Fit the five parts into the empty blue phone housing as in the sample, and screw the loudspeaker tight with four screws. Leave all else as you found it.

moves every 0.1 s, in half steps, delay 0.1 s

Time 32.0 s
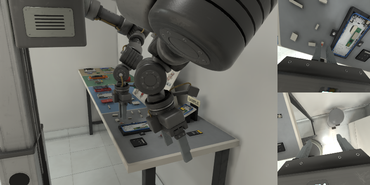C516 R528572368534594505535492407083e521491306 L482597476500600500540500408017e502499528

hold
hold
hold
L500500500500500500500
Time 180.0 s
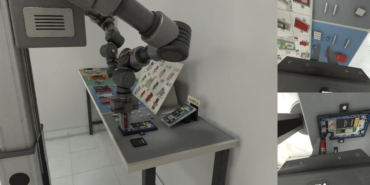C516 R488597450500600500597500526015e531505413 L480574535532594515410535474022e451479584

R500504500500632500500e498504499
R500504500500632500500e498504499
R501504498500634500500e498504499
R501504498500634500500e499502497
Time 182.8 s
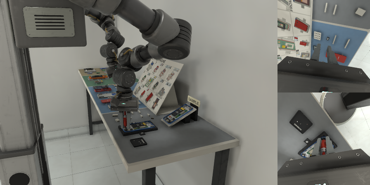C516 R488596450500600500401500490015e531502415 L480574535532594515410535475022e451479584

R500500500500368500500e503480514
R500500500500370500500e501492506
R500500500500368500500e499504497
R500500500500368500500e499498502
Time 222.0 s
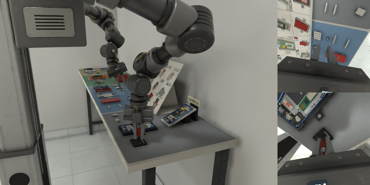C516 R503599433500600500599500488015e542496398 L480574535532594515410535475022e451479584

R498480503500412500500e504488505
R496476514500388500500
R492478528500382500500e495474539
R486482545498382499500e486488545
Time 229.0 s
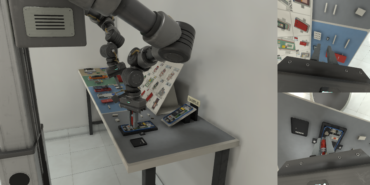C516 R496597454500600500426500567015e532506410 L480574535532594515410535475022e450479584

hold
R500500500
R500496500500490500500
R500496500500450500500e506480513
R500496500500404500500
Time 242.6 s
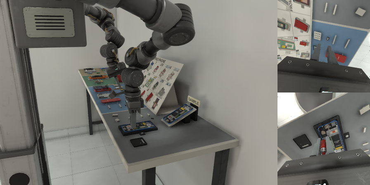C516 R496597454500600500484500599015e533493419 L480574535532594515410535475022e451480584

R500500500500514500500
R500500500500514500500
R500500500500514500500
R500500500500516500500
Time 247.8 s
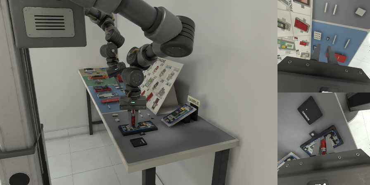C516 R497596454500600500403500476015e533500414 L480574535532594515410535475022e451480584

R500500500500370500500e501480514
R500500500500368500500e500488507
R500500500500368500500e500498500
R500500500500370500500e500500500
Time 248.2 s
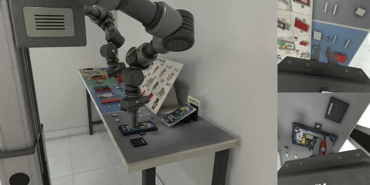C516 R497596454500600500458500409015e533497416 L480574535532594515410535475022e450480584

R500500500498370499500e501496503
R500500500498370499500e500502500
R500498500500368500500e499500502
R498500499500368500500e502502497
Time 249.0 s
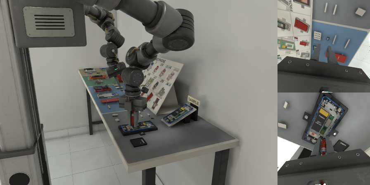C516 R497596454500600500597500477015e533497416 L480574535532594515410535475022e450480584

R500500500500368500500e500500500
R501500498500368500500e500500500
R498500499500368500500e500498500
R498498499500368500500e499502497
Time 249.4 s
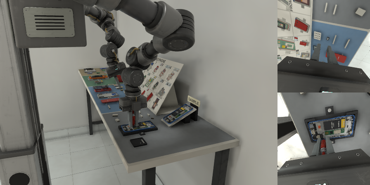C516 R496597454500600500579500561015e533497416 L480574535532594515410535475022e450480584

R498498499500368500500
R501500498498368499500e499500502
R500500500498368499500
R500500500500378500500
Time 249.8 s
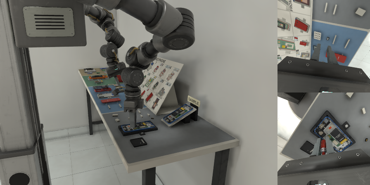C516 R496596454500600500501500600015e533496417 L480574535532594515410535474022e450480584

R500500500500418500500
hold
R498502499500496500500
R501502498500506500500
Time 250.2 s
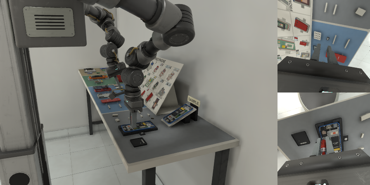C516 R496597454500600500466500594015e533493419 L480574535532594515410535475022e450480584

R501502498500510500500
R500500500500514500500
R500500500500516500500
R500500500500516500500
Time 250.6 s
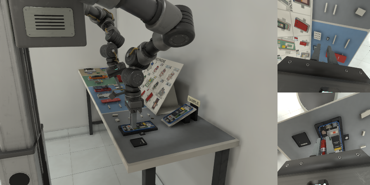C516 R496597454500600500474500597015e533494418 L480574535532594515410535475022e450480584

R500500500500516500500
R500500500500516500500
R500500500500516500500
R500500500500514500500
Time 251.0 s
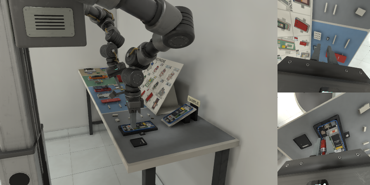C516 R496597454500600500485500599015e533495418 L480574535532594515410535475022e450480584

R500500500500514500500
R500500500500514500500
R500500500500510500500
hold
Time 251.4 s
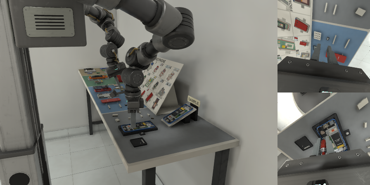C516 R496597454500600500494500600015e533496417 L480574535532594515410535475022e450480584

hold
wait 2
R499502497500504500500
R499502497500514500500
R500502500500552500500
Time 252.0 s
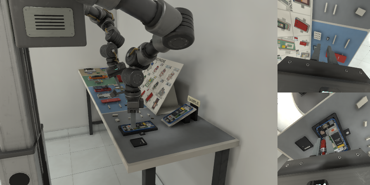C516 R496597454500600500498500600015e533496417 L480574535532594515410535475022e450480584

R500502500502592501500
R500502500502618501500
R500502500502624501500
R500502500500626500500
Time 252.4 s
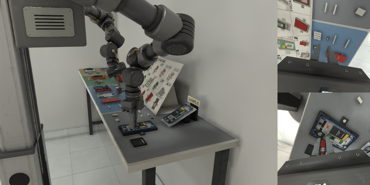C516 R496597454500600500563500578015e533502412 L480574535532594515410535475022e450480584

R500504500500626500500e495520490
R500504500500626500500
R500502500500624500500e500502500
R500502500500624500500e501498503
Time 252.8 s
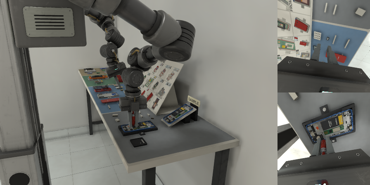C516 R497597454500600500600500504015e532505411 L480574535532594515410535474022e450480584

R500502500500624500500e501496503
R500504500500624500500e498502499
R500504500501624498500e498502499
R500502500501626498500e501498503
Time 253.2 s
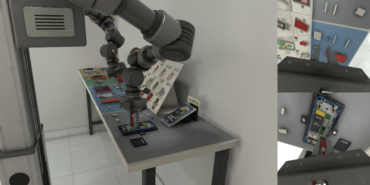C516 R497597454500600500570500429015e532504411 L480574535532594515410535475022e450480584

R500502500500626500500e500502500
R500504500502624501500e500500500
R501504498502624501500e499504497
R501502498500624500500e500498500
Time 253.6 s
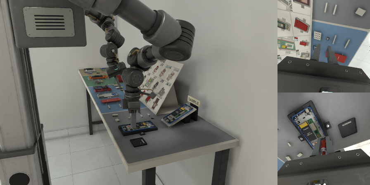C516 R497597454500600500493500400015e532504411 L480574535532594515410535475022e450480584

R500502500500624500500e498506496
R500504500500624500500e499500502
R500502500500624500500e500502500
R500502500502624501500e502498501
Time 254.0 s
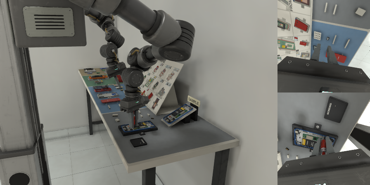C516 R497597454500600500421500438015e532504411 L480574535532594515410535475022e450480584

R500504500502626501500e500504496
R500504500500624500500e499502497
R500502500500624500500e498506496
R500502500500624500500e499502497
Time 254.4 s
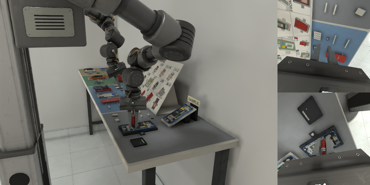C516 R497597454500600499402500518015e532505411 L480574535532594515410535475022e450480584

R500504500502616501500
R501504498500576500500
R501502498500534500500
Re501498503
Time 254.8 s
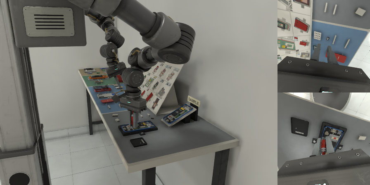C516 R496597454500600500426500567015e531507410 L480574535532594515410535475022e450480584

hold
hold
hold
R500500500
R500496500501490498500
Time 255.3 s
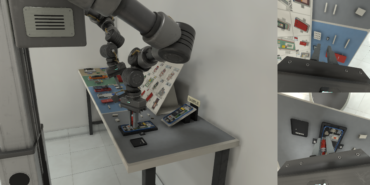C516 R497597454499600500427500568015e532506410 L480574535532594515410535475022e450480584

R500496500500448500500
R500496500500404500500
R500498500500376500500e508464521
R500498500500370500500
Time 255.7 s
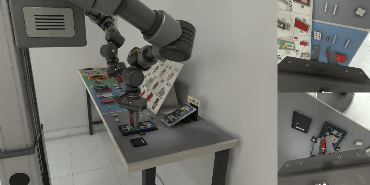C516 R497596454500600500405500532015e533502412 L480574535532594515410535475022e450480584

R500500500500368500500
R500500500500370500500
R501500498500368500500e501486510
R500498500498368499500e499500502
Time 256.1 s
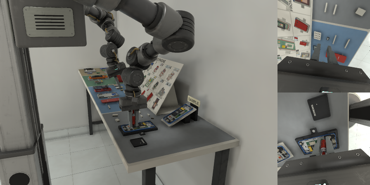C516 R497596454500600500416500446015e533496416 L480574535532594515410535475022e450480584

R500500500498370499500e499506497
R500500500500368500500e499500502
R500500500500368500500e501500498
R500498500500368500500e501496503
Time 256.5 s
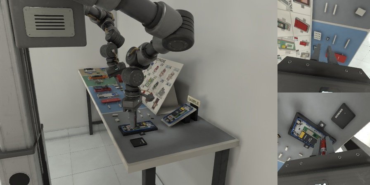C516 R497596454500600500489500401015e533497416 L480574535532594515410535475022e450480584

R500500500500370500500e501500498
R500500500500370500500e500498500
R498500499500370500500e500500500
R498500499500368500500e500502500
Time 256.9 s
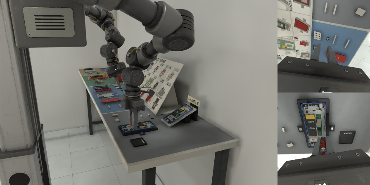C516 R497596454500600500570500429015e533497416 L480574535532594515410535475022e450480584

R500500500500368500500e502496501
R500498500500370500500e499504497
R500498500500368500500
R499500497500368500500e501500498
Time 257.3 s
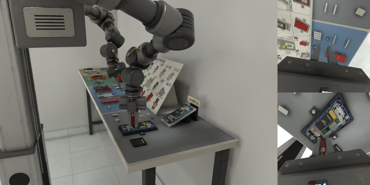C516 R496596454500600500599500510015e533496416 L480574535532594515410535475022e450480584

R501500498500370500500e500500500
R498500499500370500500e499504497
R500500500500368500500e499504497
R500500500500368500500e500494504
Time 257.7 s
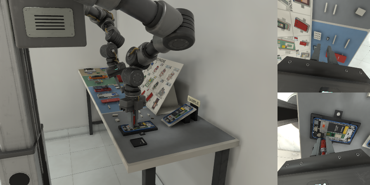C516 R496596454500600500554500584015e533496416 L480574535532594515410535475022e450480584

R501500498498370499500
R500498500500376500500
R500498500500418500500
R498500499500464500500
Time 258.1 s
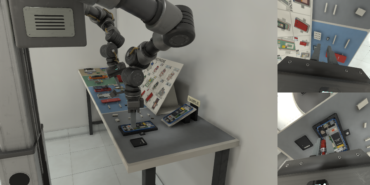C516 R497596454500600500473500596015e533492419 L480574535532594515410535474022e450480584

hold
hold
hold
hold
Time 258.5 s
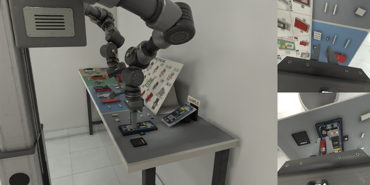C516 R496596454500600500466500594015e533492419 L480574535532594515410535475022e450480584

R500502500
R500504500500510500500
R500504500500550500500
R500502500500594500500
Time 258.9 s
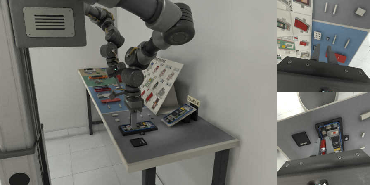C516 R496597454500600500478500597015e533493419 L480574535532594515410535475022e450480584

R500502500500622500500
R500502500500628500500
R500502500502630501500
R500502500503632499500
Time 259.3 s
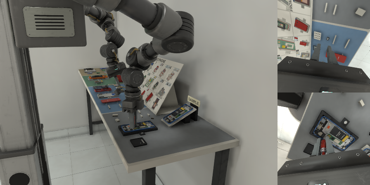C516 R496597454500600500558500581015e533500414 L480574535532594515410535475022e450480584

R500502500501632498500
R500502500500632500500e495520490
R500502500502630501500e499504497
R500502500502632501500e500500500
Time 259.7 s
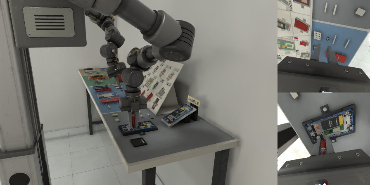C516 R497597454500600500600500506015e532504411 L480574535532594515410535475022e450480584

R500502500500632500500e499500502
R500502500500630500500e497504501
R500502500500630500500e499500502
R500502500500632500500e500500500
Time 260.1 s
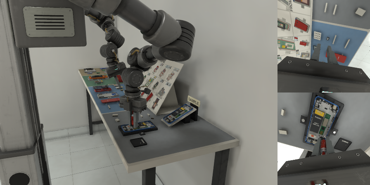C516 R497597454500600500567500426015e532505411 L480574535532594515410535475022e450480584

R500502500500632500500e501498503
R501502498500630500500e501498503
R501502498500632500500e500500500
R501504498500632500500e499498502
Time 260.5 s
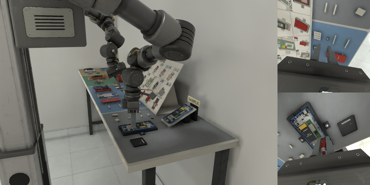C516 R497597454500600500484500401015e532504411 L480574535532594515410535475022e450480584

R501504498500632500500e498506496
R501502498500632500500e500502500
R501502498500632500500e499506497
R500504500500632500500e499500502
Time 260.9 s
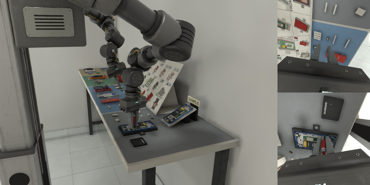C516 R497597454500600500413500450015e532505411 L480574535532594515410535474022e450480584

R500504500500632500500e500500500
R500502500500632500500e500500500
R500502500500630500500
R500502500500624500500e493524484
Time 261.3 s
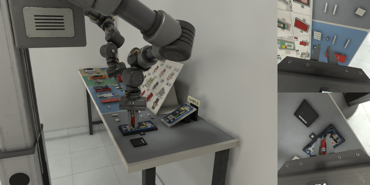C516 R497597454500600499407500537015e532505410 L480574535532594515410535475022e450480584

R499502497501582498500
hold
R499502497500506500500
R500502500
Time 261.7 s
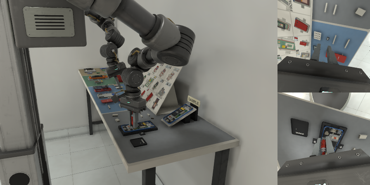C516 R497597454500600500426500568015e531508409 L480574535532594515410535475022e450480584

hold
hold
R500498500e504488505
R500496500500472500500e510468518
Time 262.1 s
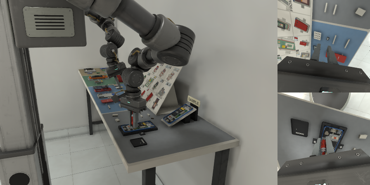C516 R497597454500600500426500568015e531507409 L480574535532594515410535475022e450480584

R500496500500424500500
R500498500500386500500
R500498500500372500500
R500498500500370500500
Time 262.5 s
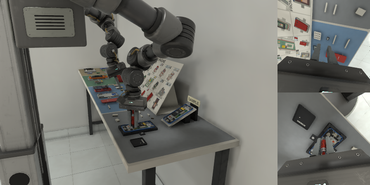C516 R497596454500600500401500510015e533501413 L480574536532594515410535474022e450480584

R498498499500368500500
R500500500500370500500e502476515
R500500500498368499500e500492507
R502500501498368499500e499500502
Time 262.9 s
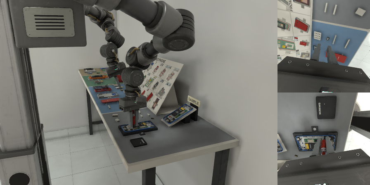C516 R497596454500600500430500429015e533496416 L480574535532594515410535474022e450480584

R500500500500368500500e500500500
R500498500500370500500e501500498
R500500500500370500500e499504497
R500500500500370500500e499504497
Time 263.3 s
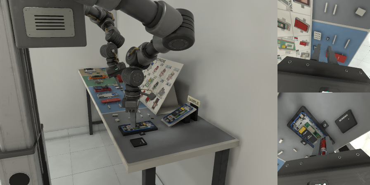C516 R497596454500600500511500401015e533497416 L480574535532594515410535475022e450480584

R500500500500368500500e499504497
R500500500500368500500e499500502
R498500499500368500500e500500500
R500498500500368500500e501496503
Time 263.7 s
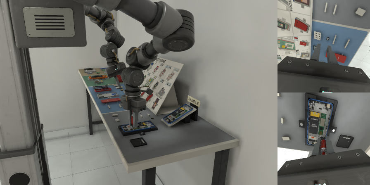C516 R497596454500600500585500447015e533497416 L480574535532594515410535475022e450480584

R500498500500370500500e500500500
R500500500500368500500e500500500
R498500499500370500500e500498500
R499500497500370500500e499504497
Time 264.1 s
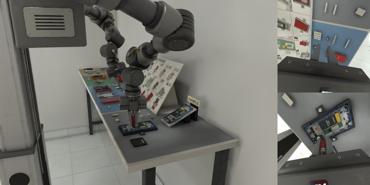C516 R496596454500600500595500532015e533497416 L480574535532594515410535475022e450480584

R501498498500368500500e501496503
R501500498500368500500e500500500
R500500500500368500500
R498500499500370500500
